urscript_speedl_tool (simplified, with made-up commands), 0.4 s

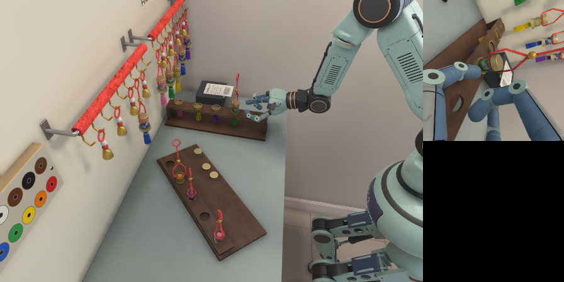R 131 660 886, -89 33 32, 8 -57 82, 37, tips 0 -28 139, -18 -11 95, -26 15 147. Base. Camera 1564, 0 69 72, 100 0 0

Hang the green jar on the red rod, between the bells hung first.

speedl(in_tool([0.016, -0.012, 0.094, 0.02, 0.02, 0.01]), a=5)
rq_move(190)
set_thumb([0.000, 0.003, -0.001])
set_index([0.000, 0.000, 0.000])
set_middle([0.000, 0.000, 0.000])
set_base([0.000, 0.000, 0.000])
